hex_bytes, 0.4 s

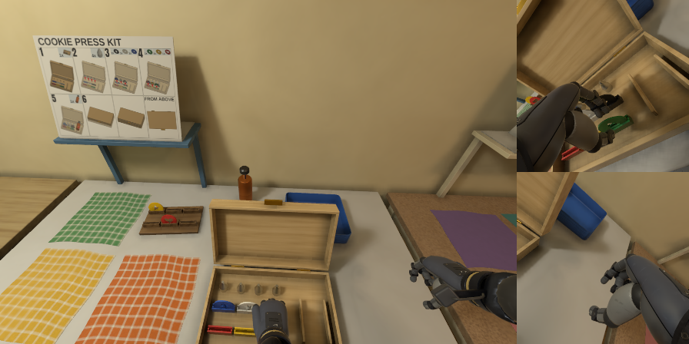R 379 537 236, 0 100 -1, 3 1 100, 27, tips 15 18 124, 15 76 125, 6 44 75, -10 40 66, -22 39 59. L 37 630 188, -6 100 8, -3 8 -100, 27, tips 15 -25 124, 23 -68 126, 7 -68 125, -10 -40 66, -21 -39 60. Base. Head 1 38. Camera 689, 0 62 79, 100 0 0

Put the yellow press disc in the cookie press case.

800800800800800800B8F8008008008008008008008008008008008008008008007E37EA6C6800800800B71800800800800800800800800800800800800800800800800800800800800
